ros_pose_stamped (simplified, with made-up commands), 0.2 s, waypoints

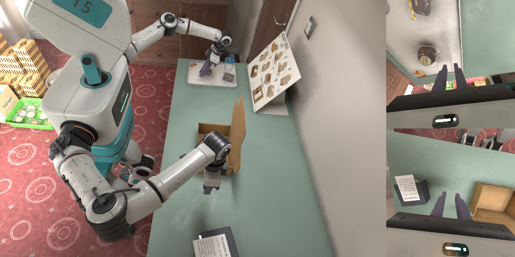R 482 -240 163, 0 0 -100, -3 100 0, 30. L 429 519 59, -41 0 -91, 0 -100 0, 22. Base. Camera 418 -590 927, -1 62 -78, 100 8 5
right_pose: {position: {x: 0.4818, y: -0.2404, z: 0.1629}, orientation: {x: -0.015, y: 1.000, z: -0.002, w: 0.001}}
right_gripper: {position: 0.0296}
left_pose: {position: {x: 0.4286, y: 0.5195, z: 0.0588}, orientation: {x: 0.978, y: 0.000, z: -0.208, w: 0.001}}
left_gripper: {position: 0.0220}
base: {forward: 0.0000, left: 0.0000, turn_left: 0.000}

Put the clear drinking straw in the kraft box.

right_pose: {position: {x: 0.4818, y: -0.2406, z: 0.1627}, orientation: {x: -0.015, y: 1.000, z: -0.002, w: 0.001}}
left_pose: {position: {x: 0.4291, y: 0.5181, z: 0.0206}, orientation: {x: 0.978, y: 0.000, z: -0.207, w: 0.002}}
base: {forward: -0.0001, left: 0.0000, turn_left: 0.000}
